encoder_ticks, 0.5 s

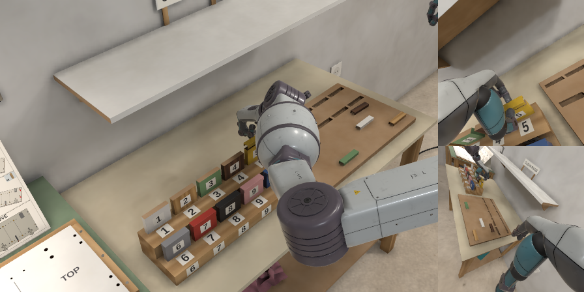R joints 11 62 39 118 88 -87 -19, 508 -531 1081, 0 0 -100, 83 55 0, 119, tips 21 -14 152, 30 130 154, 6 130 155. L joints 93 52 -81 105 42 -62 59, 786 209 912, 5 0 -100, -100 6 -5, 6, tips 24 -38 133, 27 -74 135, 9 -55 79. Torso joints 472. Base. Camera 98 1066 1824, 53 -55 -64, -75 -66 -7
2169,2758,2494,3385,3050,1053,1827,119,21,-14,152,30,130,154,6,130,155,3110,2638,1122,3244,2531,1340,2721,6,24,-38,133,27,-74,135,9,-55,79,472,0,0,2048

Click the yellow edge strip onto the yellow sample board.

2169,2758,2494,3385,3050,1053,1827,119,21,-14,152,30,130,154,6,130,155,3105,2635,1121,3240,2524,1343,2724,0,24,-43,131,28,-68,133,9,-56,79,473,0,0,2048
